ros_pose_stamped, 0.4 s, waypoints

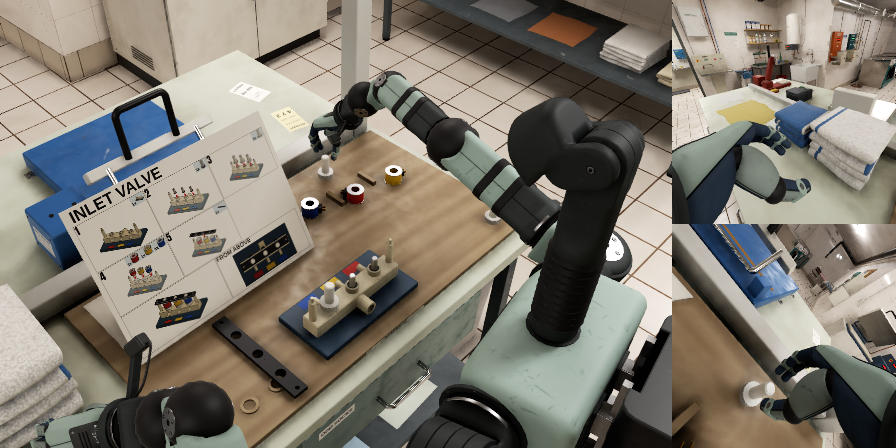R 708 -381 83, 1 -1 -100, 99 -15 1, 33, tips 13 16 105, 20 62 105, 5 63 105, -8 34 56. L 481 440 268, 63 -31 -71, -45 -89 0, 44, tips 13 -11 104, 19 -67 105, 5 -68 105, -8 -33 56. Camera -71 648 1060, 43 -59 -68, -81 -59 0
right_pose: {position: {x: 0.7076, y: -0.3806, z: 0.0828}, orientation: {x: 0.757, y: 0.654, z: 0.001, w: 0.004}}
right_gripper: {position: 0.0335}
right_thumb: {thumb_x: 0.0126, thumb_y: 0.0165, thumb_z: 0.1046}
right_index: {index_x: 0.0199, index_y: 0.0624, index_z: 0.1051}
right_middle: {middle_x: 0.0054, middle_y: 0.0628, middle_z: 0.1052}
right_ring: {ring_x: -0.0080, ring_y: 0.0339, ring_z: 0.0559}
left_pose: {position: {x: 0.4806, y: 0.4403, z: 0.2682}, orientation: {x: 0.901, y: -0.214, z: 0.368, w: 0.087}}
left_gripper: {position: 0.0442}
left_thumb: {thumb_x: 0.0130, thumb_y: -0.0108, thumb_z: 0.1041}
left_index: {index_x: 0.0194, index_y: -0.0674, index_z: 0.1052}
left_middle: {middle_x: 0.0055, middle_y: -0.0677, middle_z: 0.1052}
left_ring: {ring_x: -0.0082, ring_y: -0.0335, ring_z: 0.0556}

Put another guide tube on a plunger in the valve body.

right_pose: {position: {x: 0.7086, y: -0.3811, z: 0.0655}, orientation: {x: 0.757, y: 0.654, z: 0.001, w: 0.004}}
right_gripper: {position: 0.0341}
right_thumb: {thumb_x: 0.0127, thumb_y: 0.0161, thumb_z: 0.1046}
right_index: {index_x: 0.0200, index_y: 0.0622, index_z: 0.1051}
right_middle: {middle_x: 0.0054, middle_y: 0.0625, middle_z: 0.1053}
right_ring: {ring_x: -0.0080, ring_y: 0.0339, ring_z: 0.0560}
left_pose: {position: {x: 0.4807, y: 0.4399, z: 0.2683}, orientation: {x: 0.901, y: -0.214, z: 0.368, w: 0.087}}
left_gripper: {position: 0.0443}
left_thumb: {thumb_x: 0.0133, thumb_y: -0.0103, thumb_z: 0.1041}
left_index: {index_x: 0.0194, index_y: -0.0673, index_z: 0.1052}
left_middle: {middle_x: 0.0055, middle_y: -0.0676, middle_z: 0.1052}
left_ring: {ring_x: -0.0082, ring_y: -0.0335, ring_z: 0.0557}
